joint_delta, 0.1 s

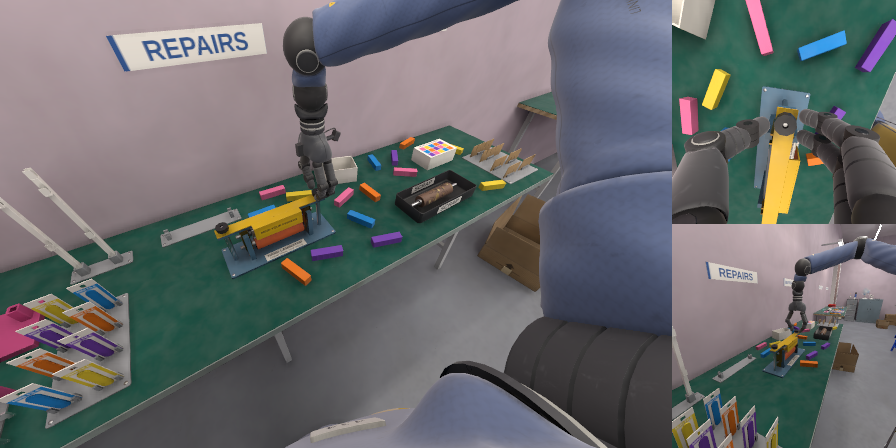R joints 125 36 -124 113 -67 21 -32, 714 -200 917, 0 1 -100, -97 -26 0, 37, tips 0 -30 176, 15 29 178, -15 29 178. Torso joints 552. Base. Camera 132 -35 1370, 66 -26 -71, -36 -93 0

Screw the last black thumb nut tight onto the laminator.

R515493478505520502262499t500500500i500500500m500500500 B500500500
